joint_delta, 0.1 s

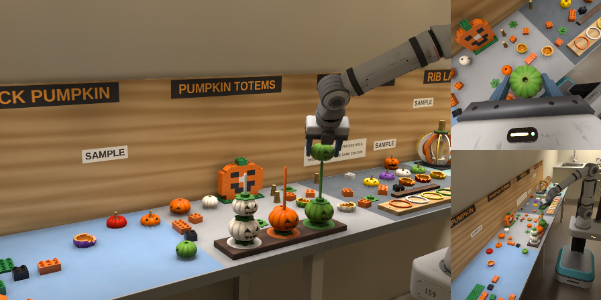R joints 51 -3 121 -42 58 97, 212 -390 1033, -34 -48 -81, -80 59 -1, 66. Torso joints 385. Base. Camera 1152 578 1334, -52 -82 -22, -84 54 1

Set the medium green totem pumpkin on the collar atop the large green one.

R499505512493488514495 B500500500
